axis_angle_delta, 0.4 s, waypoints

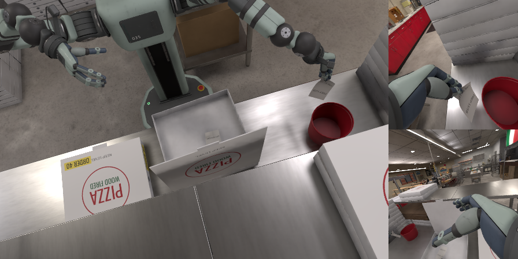R 451 -96 1411, 15 89 -44, 99 -12 10, 81, tips 13 -10 103, 18 89 104, 3 90 105, -11 90 102. L 529 567 1118, 45 7 -89, 50 -84 19, 0, tips 13 -32 105, 19 -42 105, 3 -38 105, -11 -38 102. Camera 985 106 2057, -40 -2 -92, 25 96 -13

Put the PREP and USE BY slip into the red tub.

right position: 0.0 0.0 0.0; rotation: 0.16 -0.94 0.29 0.1
left position: 6.4 -0.1 0.7; rotation: 0.45 0.30 -0.84 27.7; thumb: 0.1 -1.5 -0.6; index: -0.1 0.8 -0.3; middle: 0.1 0.4 -0.1; ring: 0.0 0.0 0.0
